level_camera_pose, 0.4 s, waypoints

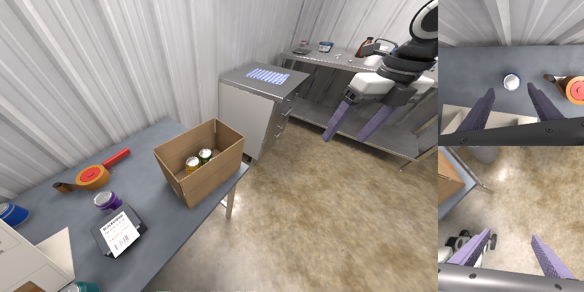R 359 280 310, 0 100 0, 100 0 0, 90. L -761 388 189, -13 99 8, 54 0 84, 72. Base. Head 0 46. Camera 1363, 0 72 70, 100 0 0
R590570328500600500600500500090 L310597297487599508554500584072 B500500500 E500500

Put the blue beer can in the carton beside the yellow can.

L310615298487599509554500584072
